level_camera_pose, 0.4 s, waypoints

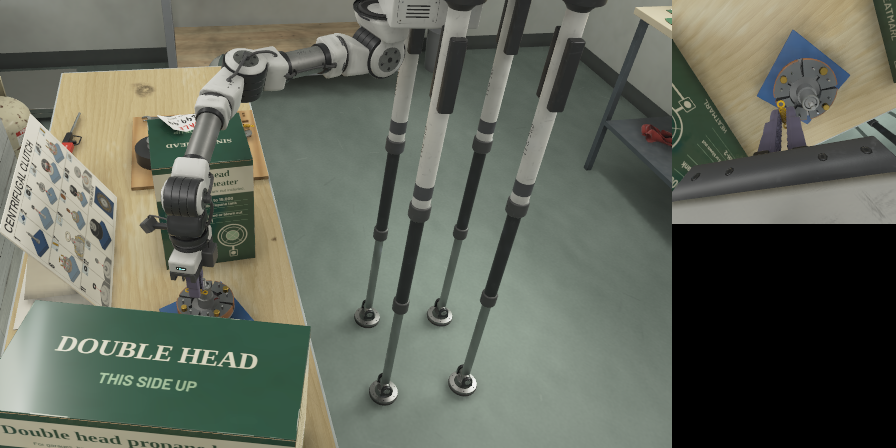R -215 883 846, 1 100 1, 13 -1 99, 9. Base. Camera 1035, 4 64 77, 100 -6 0
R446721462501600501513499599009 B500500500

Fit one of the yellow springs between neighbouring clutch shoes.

R446732462501600500513500599000
